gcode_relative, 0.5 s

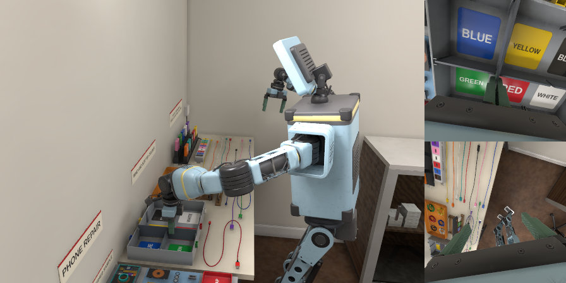R 346 -431 341, 9 15 -98, -63 -76 -17, 110. L 433 501 60, -1 0 -100, 35 -94 0, 3. Base. Camera -210 1465 872, 42 -84 -35, -89 -45 3

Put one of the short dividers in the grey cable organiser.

T2 G91 G1 X-0.2 Y0.0 Z-11.8 A0.0 B0.0 C0.0 S0.0
